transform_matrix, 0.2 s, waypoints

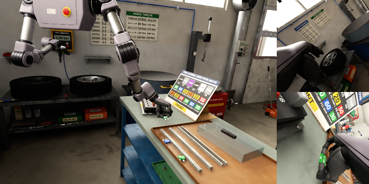R 30 -613 32, -36 -24 -90, 35 -93 11, 14, tips 15 26 108, 23 65 110, 5 44 65, -12 41 58, -27 38 53. L 408 288 310, 47 8 -88, -88 10 -46, 96, tips 15 12 123, 26 -105 124, 5 -106 125, -16 -106 122, -40 -102 103. Base. Camera -1004 -588 508, 94 14 -29, 17 -98 5
right matrix: 0.864 0.354 -0.359 0.030 0.280 -0.929 -0.243 -0.613 -0.419 0.109 -0.901 0.032; gripper: 0.014; thumb: 0.015 0.026 0.108; index: 0.023 0.065 0.110; middle: 0.005 0.044 0.065; ring: -0.012 0.041 0.058; little: -0.027 0.038 0.053
left matrix: -0.052 -0.880 0.472 0.408 -0.992 0.101 0.079 0.288 -0.117 -0.464 -0.878 0.310; gripper: 0.096; thumb: 0.015 0.012 0.123; index: 0.026 -0.105 0.124; middle: 0.005 -0.106 0.125; ring: -0.016 -0.106 0.122; little: -0.040 -0.102 0.103
base: 0.000 0.000 0.000

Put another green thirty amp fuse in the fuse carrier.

right matrix: 0.861 0.353 -0.367 0.029 0.278 -0.930 -0.241 -0.612 -0.426 0.106 -0.898 0.038; gripper: 0.010; thumb: 0.016 0.028 0.107; index: 0.022 0.061 0.108; middle: 0.005 0.045 0.066; ring: -0.012 0.041 0.059
left matrix: -0.059 -0.883 0.465 0.408 -0.991 0.109 0.081 0.288 -0.122 -0.456 -0.882 0.310
